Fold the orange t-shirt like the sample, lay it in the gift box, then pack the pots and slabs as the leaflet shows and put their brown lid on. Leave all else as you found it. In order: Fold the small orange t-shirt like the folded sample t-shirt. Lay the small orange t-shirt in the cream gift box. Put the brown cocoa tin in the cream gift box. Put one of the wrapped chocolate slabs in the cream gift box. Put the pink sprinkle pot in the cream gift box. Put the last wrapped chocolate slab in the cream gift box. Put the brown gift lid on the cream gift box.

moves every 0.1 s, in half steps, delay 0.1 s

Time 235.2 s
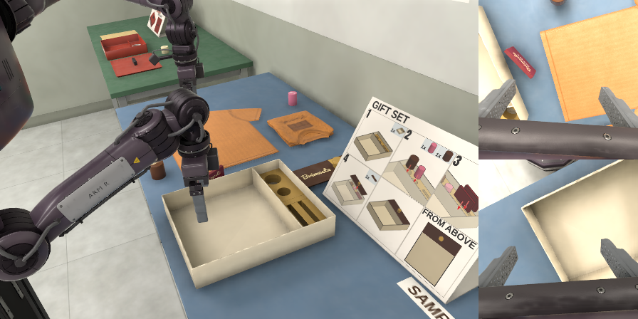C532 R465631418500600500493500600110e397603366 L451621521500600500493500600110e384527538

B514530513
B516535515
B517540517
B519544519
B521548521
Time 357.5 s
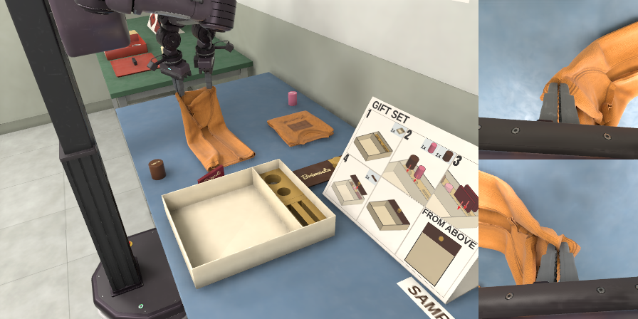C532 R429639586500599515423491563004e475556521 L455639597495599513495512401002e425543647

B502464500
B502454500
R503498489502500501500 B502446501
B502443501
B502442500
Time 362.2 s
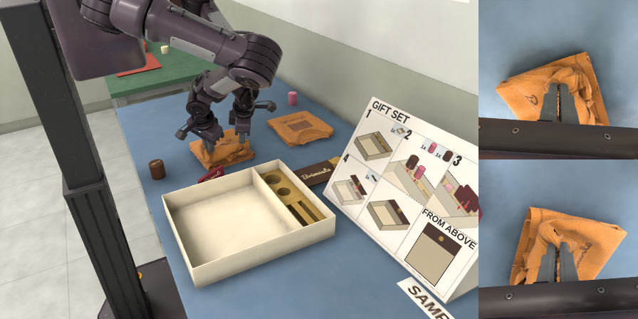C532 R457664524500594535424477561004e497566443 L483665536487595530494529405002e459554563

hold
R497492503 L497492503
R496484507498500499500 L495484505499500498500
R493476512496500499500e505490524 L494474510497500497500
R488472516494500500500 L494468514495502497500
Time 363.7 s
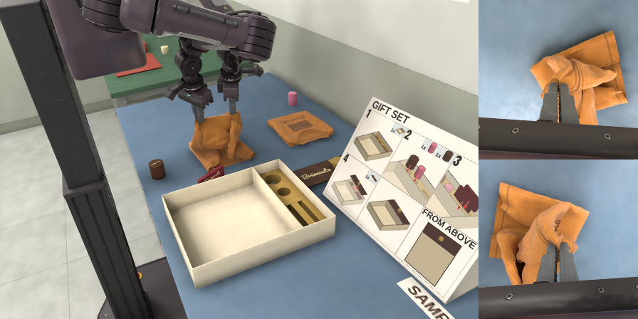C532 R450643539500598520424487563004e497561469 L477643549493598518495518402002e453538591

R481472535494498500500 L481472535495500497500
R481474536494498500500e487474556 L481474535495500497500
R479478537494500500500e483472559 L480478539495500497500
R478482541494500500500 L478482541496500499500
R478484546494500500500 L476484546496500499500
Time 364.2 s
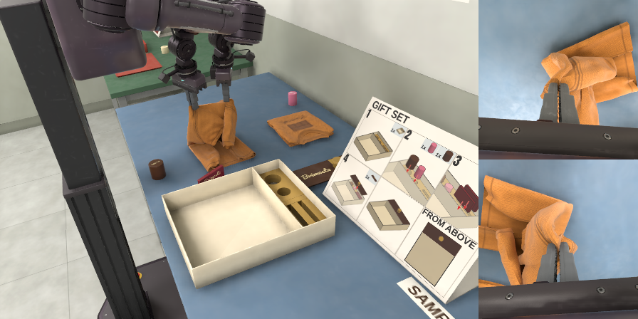C532 R445636551500599514423491564004e491555487 L471636561496599512495512401002e441532607

R475484551496500499500 L475484551496500499500
R476486546496498499500 L476488546495500497500
R480490539496498499500 L480490539495500497500
R488494522 L486494523
R495498505 L495498505
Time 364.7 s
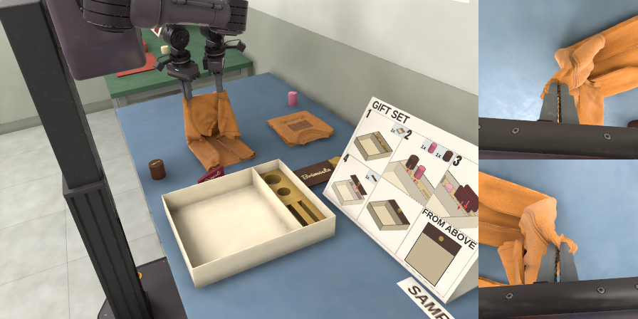C532 R439633563500600509423494563004e483554499 L466633573497600508495508400002e429529617

R505506488504500501500 L506506486504500501500
R511514472506500500500 L513514471507500502500
R516522460508502500500 L518522460507500504500
R517528458509502502500 L518528453507500504500e559514452
R517532456509500502500 L518530453507500502500e556520447
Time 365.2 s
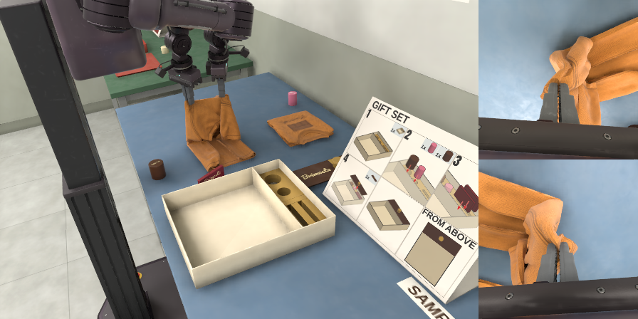C532 R442637557500599514423491564004e487556494 L469637567495599512495512401002e435531612

R517530458508500500500 L517530456507500502500
R514530461510500499500 L516528460509500502500
R513528465510500499500e522510446 L514528463509500502500
R513530465510500499500e520506447 L511530466509500504500
R513530465511500501500 L512530468509500504500
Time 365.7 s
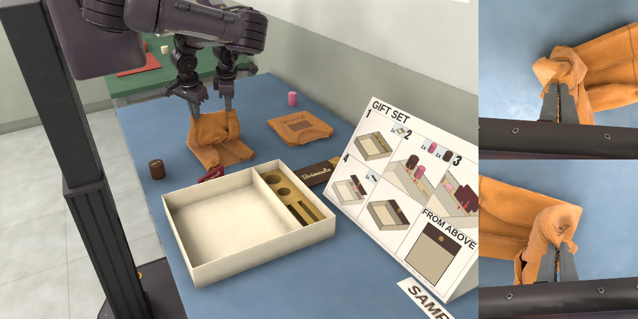C532 R447646547500597523424486563004e493560479 L474646556492598520494519402002e448538598

R512532468511500501500 L512532468509500504500
R512532470511502501500 L512532470509500502500
R512532470511502501500 L511532472509500502500
R511534472510500499500 L511534472509500504500
R509536474510500499500e507504457 L509536474509500504500
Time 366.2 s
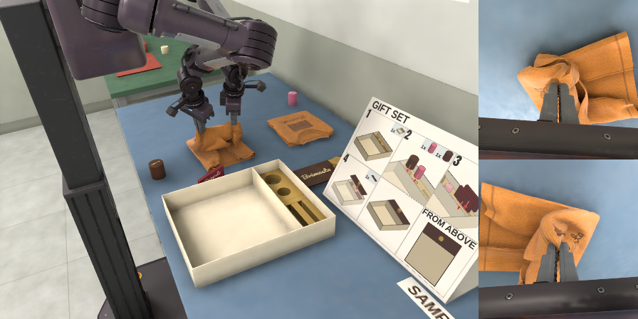C532 R450655539500595532424479562004e497563464 L477655548489595528494527404002e456545582

R508536477511500501500e504502462 L510534476507500502500
R509534481508500500500e501504466 L507532481506500500500
R506530484506502500500e501504473 L504530484506502500500
R503524487506502500500 L503522489504502501500
R500514492 L502514493502500501500
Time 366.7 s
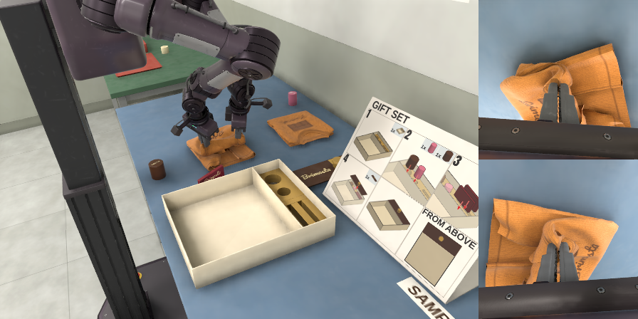C532 R453665533500592540425474561003e497565453 L480665542487593535493534406002e458554566

R501506496 L499508496
hold
hold
hold
hold
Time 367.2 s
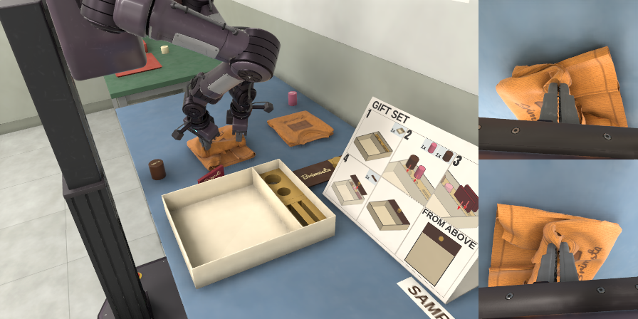C532 R453666532500592540425474561003e497565452 L480666542486593535493534406002e458555564

hold
L500496500
hold
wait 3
R497490503498498501500 L495490505498500501500
R495480505496498499500 L494480508496498501500
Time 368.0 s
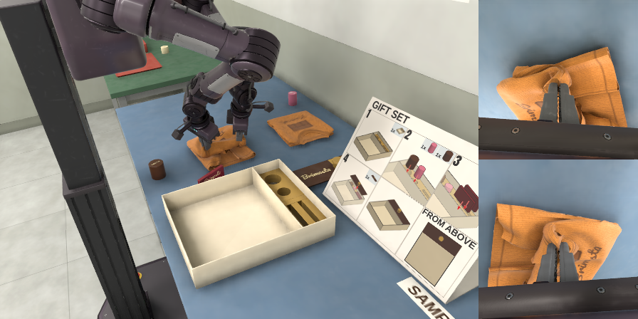C532 R453665533500592540425474560003e497565452 L480665542486593534493534406002e458555565

R493470510494498500500 L492468515492498502500
R490460515492498500500 L488460518488498503500
R490456517489498499500e502486537 L488456522488498503500
R489456520487498499500e501486548 L486456525488498503500e492458552
R488456522487500497500e497488555 L486458525487498499500e490448555
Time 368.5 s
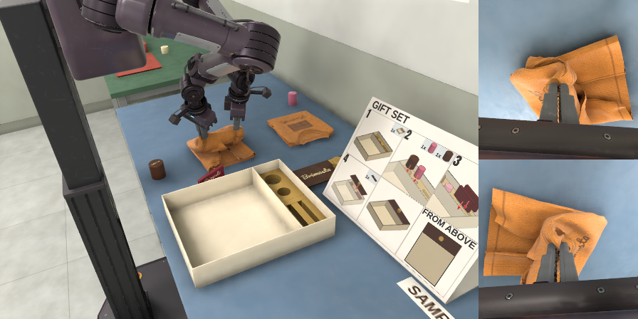C532 R451655537500595532424479561004e498562460 L478654547483595525494524403002e457546579

R486458523486500496500e491490563 L486458525486498496500e482452561
R486460525486500496500e486486568 L484460525486500496500
R487464527486500496500 L484464525486500496500
R488472522489500497500 L487472520491500496500
R490482515493500498500 L491480513493500498500
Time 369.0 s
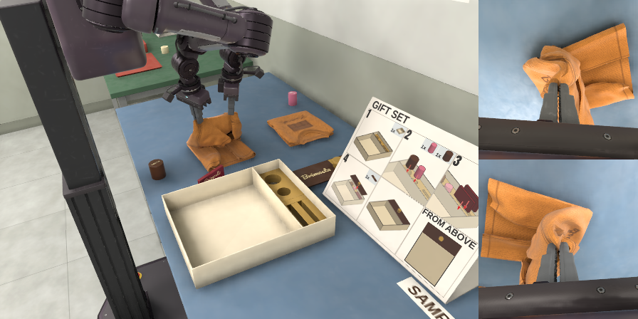C532 R448645544503598520423489563004e495559477 L475645554487598513495513401002e450536595

R495490504 L495490504
R499496498499500498500 L499496498
R499498496
hold
hold
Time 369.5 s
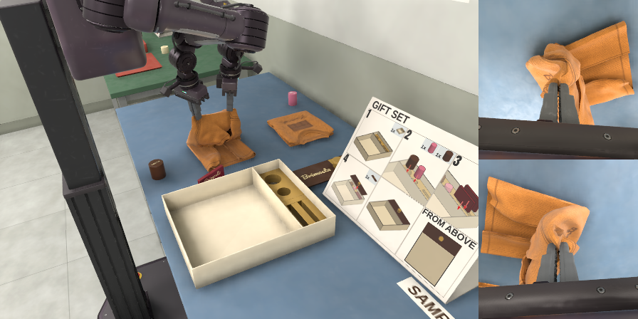C532 R448644544504598519423491563004e494559479 L475644555487598512495511401002e449535597

hold
hold
B500503500
B500511500
B499522499
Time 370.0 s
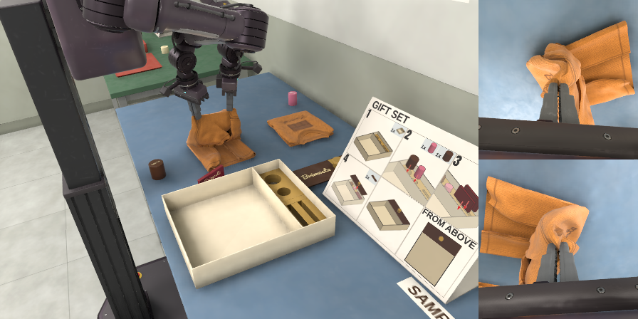C532 R447644545504598519423491563004e494559480 L474644555487598512495512401002e449535598

B499533499
B499542500
B498550500
B498554500
L498498499 B498555500
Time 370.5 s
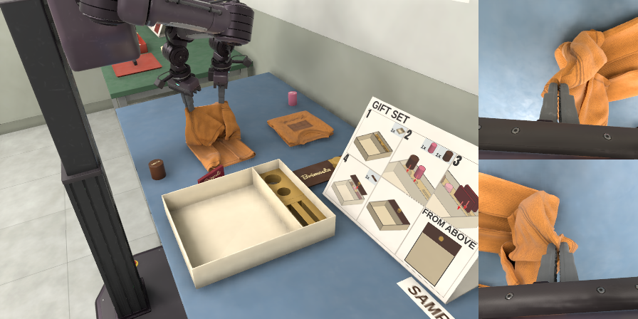C532 R438644565504598519423491564004e486559497 L465644575487598512495511401002e441535615

B499553500
B499549499
B499543499
B499535500
B499524500
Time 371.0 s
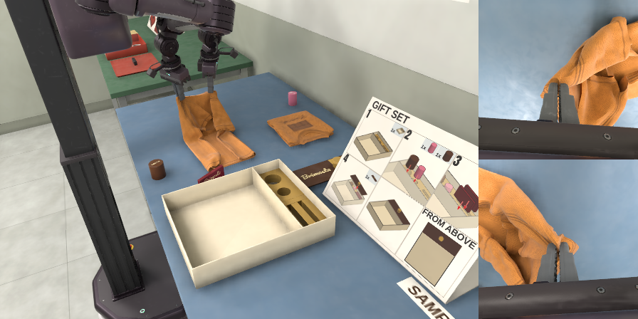C532 R428644590504598519423491564004e475559522 L455644600487599512495511401002e430535640

B499513500
hold
hold
hold
hold
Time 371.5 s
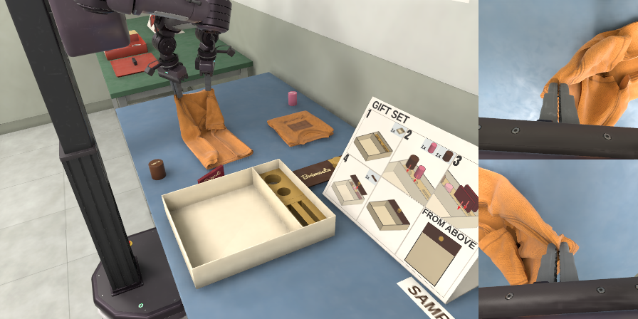C532 R426644593504598519423491564004e472559528 L453643603487598512495512401002e427535646

hold
hold
hold
hold
hold
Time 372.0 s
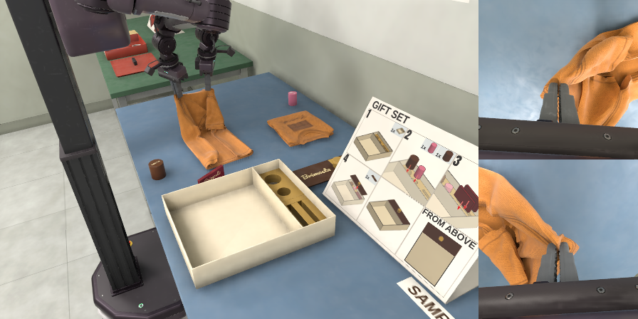C532 R426644594504598519423491564004e472559528 L452644604487598512495511401002e427535647

hold
hold
hold
R496504501 L497506503
R495512504498500499500 L493512506498500499500
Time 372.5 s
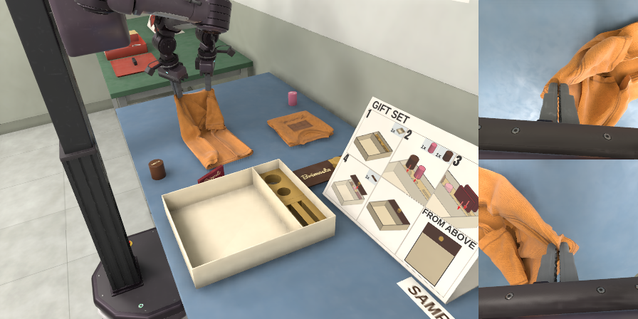C532 R426644594504598519423491564004e472559528 L453644604487598512495511401002e427535647

R493522506495500497500 L492522508495500497500
R494530510493500498500 L491528513493500496500
R493536512493500496500 L490536515491498496500
R491538513491500496500 L488540516491498496500
R491540511491500496500 L490542515493500496500
